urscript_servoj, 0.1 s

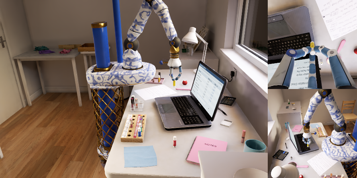R joints 2 21 -16 135 12 25 -88, 364 -93 165, 0 -1 -100, 50 87 -1, 10, tips 0 -12 146, 12 7 147, -12 7 146. Torso joints 574. Base. Camera 307 -1600 695, -14 92 -37, 99 13 -5
servoj([0.0354, 0.3697, -0.2777, 2.3605, 0.2131, 0.4350, -1.5364])
rq_move(237)
set_thumb([0.000, -0.012, 0.146])
set_index([0.012, 0.007, 0.147])
set_middle([-0.012, 0.007, 0.146])
set_torso([0.574])
set_base([0.000, 0.000, 0.0000])

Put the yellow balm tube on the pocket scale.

servoj([-0.1249, 0.4121, -0.2977, 2.2993, 0.2627, 0.4613, -1.4338])
rq_move(255)
set_thumb([0.000, 0.000, 0.140])
set_index([-0.005, -0.003, 0.137])
set_middle([0.004, -0.001, 0.136])
